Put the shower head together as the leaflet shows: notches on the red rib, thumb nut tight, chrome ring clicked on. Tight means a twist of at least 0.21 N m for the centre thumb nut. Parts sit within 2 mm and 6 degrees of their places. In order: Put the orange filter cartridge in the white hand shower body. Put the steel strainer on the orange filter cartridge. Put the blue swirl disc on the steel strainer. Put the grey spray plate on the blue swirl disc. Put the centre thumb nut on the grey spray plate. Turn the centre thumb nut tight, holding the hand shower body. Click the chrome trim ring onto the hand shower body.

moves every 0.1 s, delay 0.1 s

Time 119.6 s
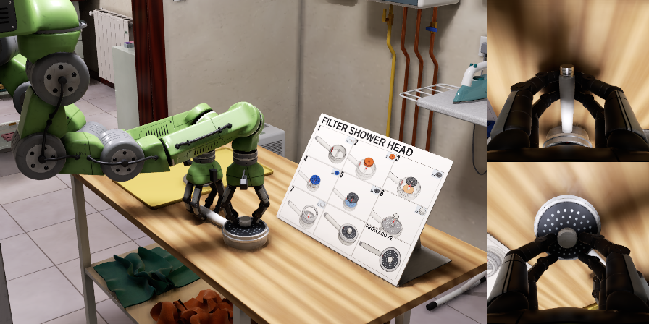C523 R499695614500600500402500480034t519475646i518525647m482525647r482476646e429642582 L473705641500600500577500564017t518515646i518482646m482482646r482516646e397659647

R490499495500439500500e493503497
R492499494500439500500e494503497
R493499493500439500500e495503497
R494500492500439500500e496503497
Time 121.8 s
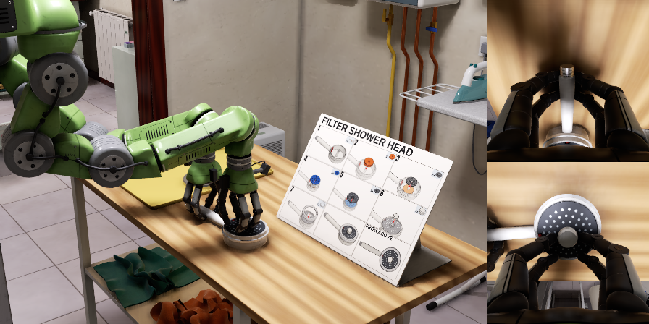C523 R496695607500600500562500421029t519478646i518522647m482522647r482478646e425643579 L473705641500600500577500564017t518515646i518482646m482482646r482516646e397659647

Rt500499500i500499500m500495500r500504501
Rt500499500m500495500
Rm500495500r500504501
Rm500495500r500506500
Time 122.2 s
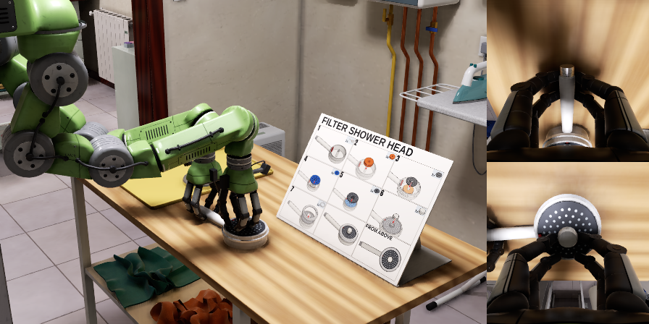C523 R496695607500600500562500421029t519477647i518522647m482516647r482482647e425643579 L473705641500600500577500564017t518515646i518482646m482482646r482516646e397659647

Rm500495500r500506500
Rm500495500r500506500
Rm500495500r500506500
Rm500495500r500506500
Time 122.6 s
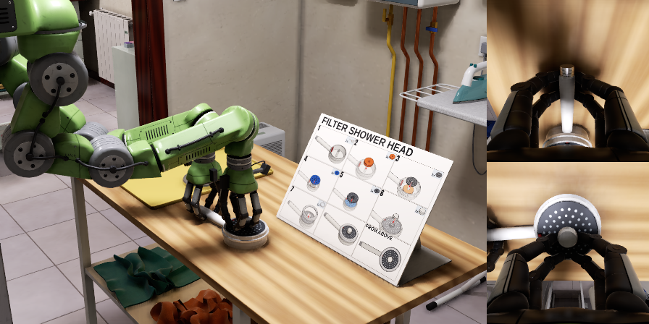C523 R496695607500600500562500421029t519477647i518522647m482511647r482488647e425643579 L473705641500600500577500564017t518515646i518482646m482482646r482516646e397659647

Rm500495500r500506500
Rt500502500i500497499m500498499r500503499
Rt500514495i500479492m500482490r500519489
Rt500525489i500464482m500469479r500532478
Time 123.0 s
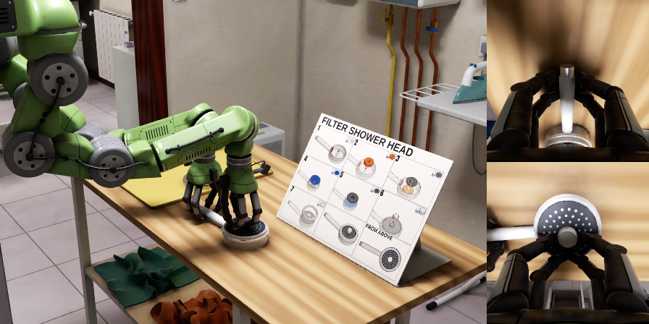C523 R496695607500600500562500421028t519478647i518522647m482507647r482493647e425643579 L473705641500600500577500564017t518515646i518482646m482482646r482516646e397659647

Ri500466483r500530480
Rt500524489i500465482m500470479r500530479
Rt500526487i500462479m500467476r500533476
Rt500529485i500458475m500464472r500537472
R498499500500502500500t500530485i500457474m500463472r500537471
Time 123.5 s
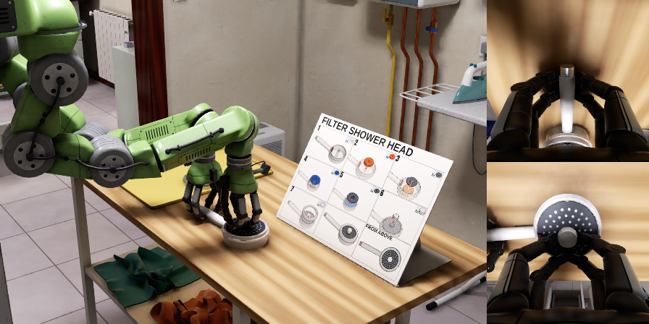C523 R496695607500600500562500421023t519481646i518519646m482505645r482495645e425643579 L473705641500600500577500564017t518515646i518482646m482482646r482516646e397659647

R497499502500513500500t500529485
R497499504500527500500
R497499506500542499500
R497499508500552499500
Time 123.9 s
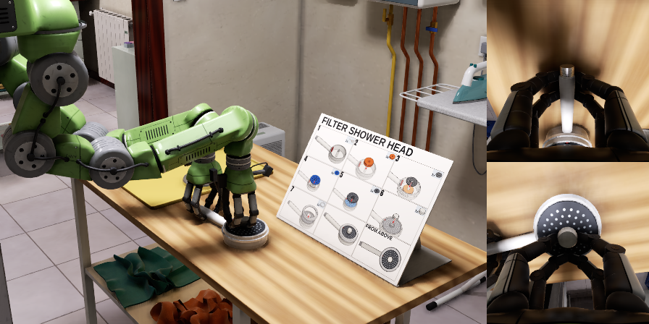C523 R495695608500600500532500405022t519481646i518519646m482505644r482495645e424645579 L473705641500600500577500564017t518515646i518482646m482482646r482516646e397659647

R499499509500557500500
R501499509500558500500
R502499508500558500500
R504499507500558500500
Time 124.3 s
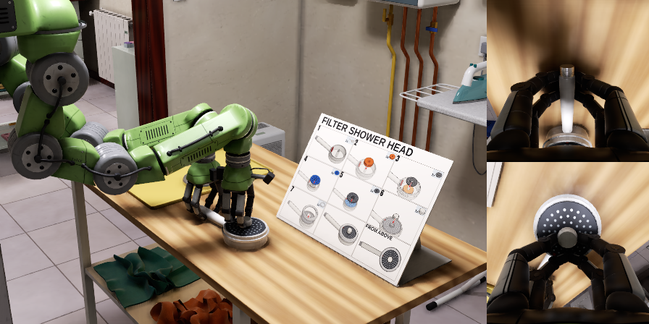C523 R495695612500600500453500412022t519481646i518519646m482505644r482495645e426650581 L473705641500600500577500564017t518515646i518482646m482482646r482516646e397659647

R506499506500558500500
R507499505500558500500
R507499503500558500500
R508499501500557500500
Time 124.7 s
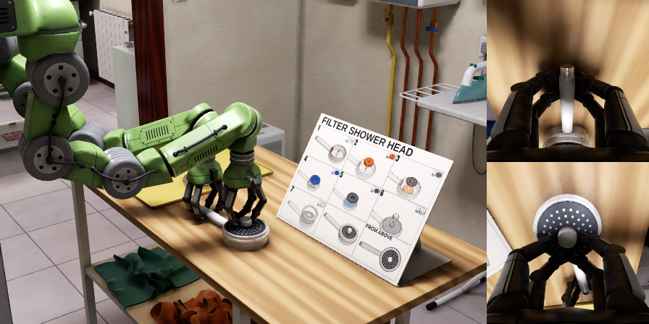C523 R498695614500600500403500474022t518481646i518519646m482505644r482495645e431653583 L473705641500600500577500564017t518515646i518482646m482482646r482516646e397659647

R508499499499558500500
R508499497499558500500
R507499495500558499500e508503501
R506499494500558499500e505501499
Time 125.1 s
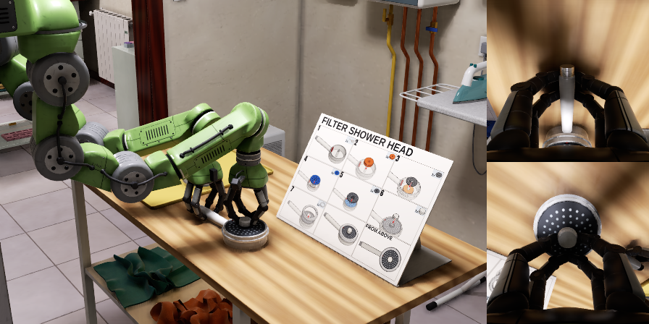C523 R502695613500600500415500552022t518481645i518519646m482505644r482495645e434655584 L473705641500600500577500564017t518515646i518482646m482482646r482516646e397659647

R505499492500558500500e505499499
R503499491500558500500e503500498
R501499491499558500500e501500498
R500499491499558500500e500501497
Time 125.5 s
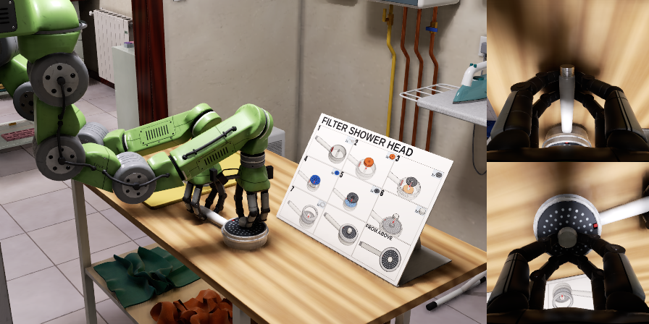C523 R504695610500600500481500598022t518481645i518519646m482505644r482495645e435655583 L473705641500600500577500563017t518515646i518482646m482482646r482516646e397659647

R498499491500557500500e499501497
R496499491500558500500e496501496
R494499492499558500500e496500496
R493499493499556500500e496501497
